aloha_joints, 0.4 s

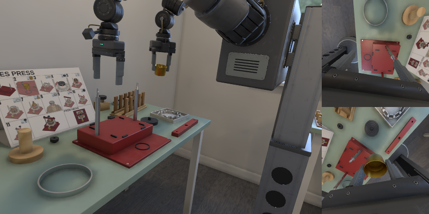R joints 120 -5 -110 100 -63 25 54, 451 26 1075, 0 0 -100, -62 -79 0, 57. L joints 129 52 -129 124 -72 15 -121, 431 370 1056, 0 0 -100, 99 -12 0, 110. Torso joints 775. Base. Camera -106 872 1174, 52 -81 -27, -83 -55 9
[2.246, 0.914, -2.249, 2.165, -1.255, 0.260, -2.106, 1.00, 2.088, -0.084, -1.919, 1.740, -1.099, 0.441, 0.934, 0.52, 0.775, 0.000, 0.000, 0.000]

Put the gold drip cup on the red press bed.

[2.249, 0.917, -2.248, 2.170, -1.258, 0.260, -2.096, 1.00, 2.091, -0.085, -1.915, 1.745, -1.101, 0.441, 0.939, 0.48, 0.775, -0.004, 0.000, 0.206]
